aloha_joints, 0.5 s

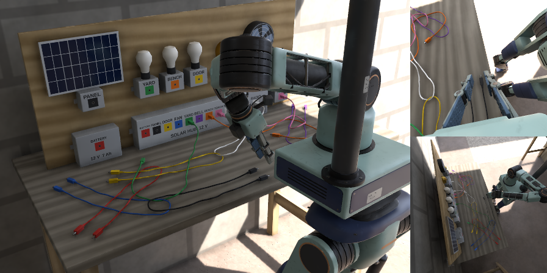R joints -101 70 -75 141 58 50 68, 275 37 89, 1 -49 -87, -100 -2 -1, 32. Torso joints 406. Base. Camera -566 803 684, 75 -50 -43, -56 -83 -3
[-1.761, 1.214, -1.314, 2.468, 1.009, 0.865, 1.190, 0.23, 0.406, 0.000, 0.000, 0.000]

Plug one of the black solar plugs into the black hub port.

[-1.761, 1.234, -1.279, 2.475, 1.029, 0.902, 1.271, 0.23, 0.406, 0.000, 0.000, 0.000]
